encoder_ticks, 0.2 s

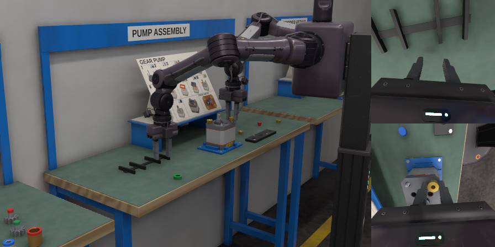R joints 104 5 -109 102 -70 10 105, 390 43 981, 0 0 -100, -99 14 0, 25. L joints 98 53 -125 77 -63 11 -91, 523 406 898, 0 0 -100, -42 -91 0, 43. Torso joints 792. Base. Camera -281 1793 1444, 44 -86 -26, -89 -46 1
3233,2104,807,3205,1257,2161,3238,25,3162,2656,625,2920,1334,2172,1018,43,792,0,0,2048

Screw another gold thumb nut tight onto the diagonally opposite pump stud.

3220,2107,817,3202,1244,2151,3563,0,3162,2655,625,2920,1335,2171,1019,43,792,0,0,2048
